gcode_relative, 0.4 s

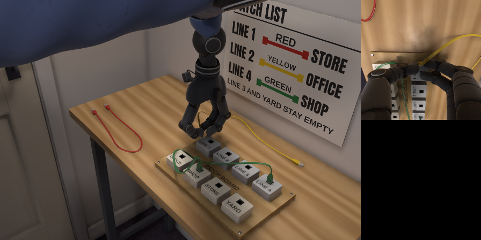R 561 -712 54, -1 0 -100, 74 -67 -1, 2, tips 0 -15 159, 15 12 160, -15 8 159. Base. Camera -202 -790 605, 82 15 -55, 19 -98 1

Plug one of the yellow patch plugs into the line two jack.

G91 G1 X-1.2 Y-1.7 Z13.1 A0.3 B-0.2 C2.5 S0.0
M100 (thumb) 0.0 8.7 -5.6
M100 (index) 0.0 -6.9 -5.1
M100 (middle) 0.0 -6.7 -3.9
